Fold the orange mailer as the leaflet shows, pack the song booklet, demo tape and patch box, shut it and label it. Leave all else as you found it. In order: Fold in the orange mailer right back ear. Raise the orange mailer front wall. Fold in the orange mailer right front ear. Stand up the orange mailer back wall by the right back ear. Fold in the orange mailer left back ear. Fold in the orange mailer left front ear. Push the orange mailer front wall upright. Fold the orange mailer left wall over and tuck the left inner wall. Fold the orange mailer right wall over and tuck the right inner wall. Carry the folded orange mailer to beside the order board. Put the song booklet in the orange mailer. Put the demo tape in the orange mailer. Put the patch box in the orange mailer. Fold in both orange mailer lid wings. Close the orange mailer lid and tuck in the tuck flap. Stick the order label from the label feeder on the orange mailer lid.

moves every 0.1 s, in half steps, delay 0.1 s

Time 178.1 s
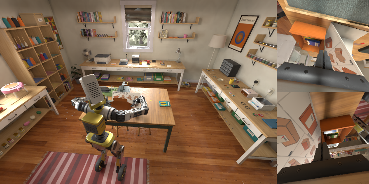C534 R476772560430571511488503401002e520720483 L404772568571571498507497600002e306726529

R495500483501550502500 L501502482499452498500
R493502483499550503500 L503502481499452498500
R491502484499550503500 L505502482497452499500
R492502486498550501500 L508502483497454499500
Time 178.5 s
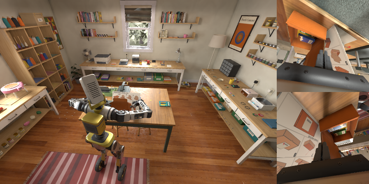C534 R474772556438570536453504412002e528717469 L404772564568570523472496596002e301725524

R490502487498548501500 L510502487497454499500
R488502488499544503500 L509502490499456498500
R487502490499542503500e503506486 L509502492499458498500
R485502491499542503500e497534484 L512502493499458498500
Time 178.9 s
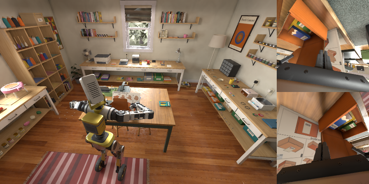C534 R472772553454569556425503434002e531713462 L406772561557569544441497581002e303733522

R483504492501544502500e492550486 L512502493499456498500
R483504492503546503500e486550497 L513504490501456497500
R482504493503548503500 L515504489503454497500
R482504495503550503500 L515504489503452497500
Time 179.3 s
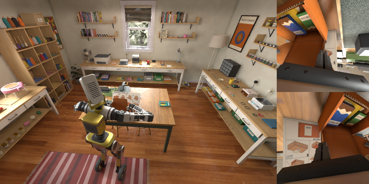C534 R469772551474568569407503463002e529722459 L408772559541567561418498557002e314746522

R481504497505550502500 L516504491503454497500
R482504499506548504500 L517504493505454496500
R482504499506548504500 L517504495505454496500e587538491
R487506495512540503500 L514506492508464494500e565526489
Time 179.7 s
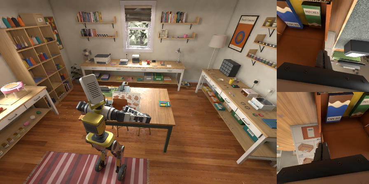C534 R465772550501564576400501500002e523734464 L411772557518564575403499525002e332759519

R493512490524518500500 L506512484522484495500e517514484
R497518484533502497500 L498518481531498496500
R498520481534498494500 L497520482535502496500
R499522483536500493500 L497520484535500496500
